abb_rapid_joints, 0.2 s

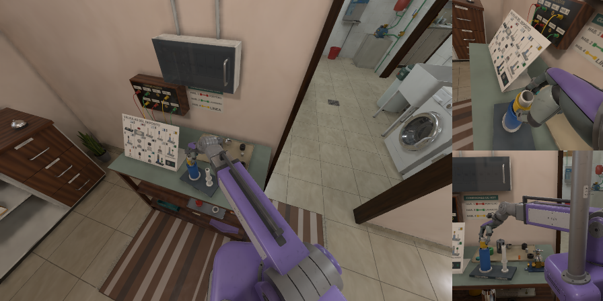R joints -33 89 39 18 -51 3, 544 409 194, -17 29 -94, 87 49 0, 34, tips 15 19 122, 24 68 123, 6 68 123, -8 28 65, -17 31 57. Torso joints 661. Base. Head 4 49. Camera 34 178 863, 65 4 -76, 7 -100 0
MoveAbsJ [-32.8,89.1,39.3,17.7,-51.0,3.4], vmax, fine, tool0;
g_MoveTo 34.2;
Set_thumb [15.4,18.9,122.4];
Set_index [23.7,67.8,123.2];
Set_middle [6.0,68.4,123.2];
Set_ring [-8.2,28.3,65.1];
Set_little [-17.2,30.8,56.7];
Set_torso [660.8];
Set_base [0.0,0.0,0.0];
Set_head [3.9,49.0];

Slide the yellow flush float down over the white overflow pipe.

MoveAbsJ [-32.9,88.6,38.9,17.7,-50.4,3.3], vmax, fine, tool0;
g_MoveTo 19.6;
Set_thumb [16.3,34.0,119.3];
Set_index [22.7,60.4,122.3];
Set_middle [5.6,60.2,121.2];
Set_ring [-8.3,28.3,63.8];
Set_little [-16.3,30.1,57.8];
